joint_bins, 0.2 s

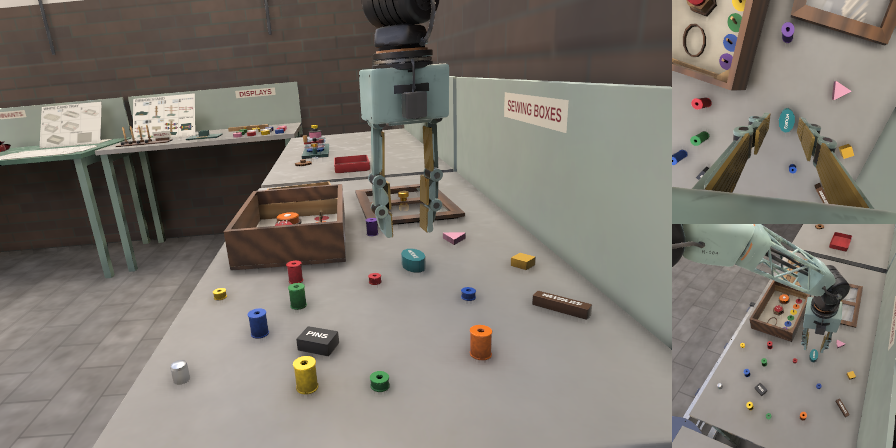R joints 46 43 87 1 50 -57, 638 -614 85, 0 1 -100, 18 -98 -1, 56. Torso joints 22. Base. Camera -100 -518 328, 95 3 -31, 0 -100 -9

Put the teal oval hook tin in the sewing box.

130 131 129 128 124 124 81 128 128 128 128
